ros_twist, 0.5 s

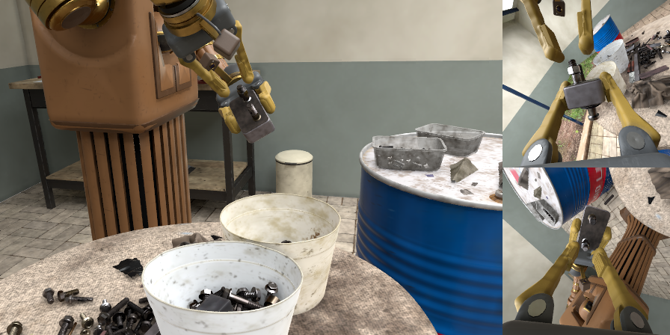R 390 -334 260, 20 65 -73, -84 -27 -47, 24. L 407 -309 204, 36 -93 -10, -84 -28 -48, 45. Camera 586 -950 341, -26 91 -32, 97 26 -3

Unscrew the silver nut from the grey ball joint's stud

right_twist: {linear: {x: 0.006, y: 0.022, z: -0.024}, angular: {x: -0.01, y: 0.01, z: 0.00}}
right_gripper: {position: 0.024}
left_twist: {linear: {x: 0.000, y: 0.000, z: 0.000}, angular: {x: 0.00, y: 0.00, z: 0.00}}
left_gripper: {position: 0.033}
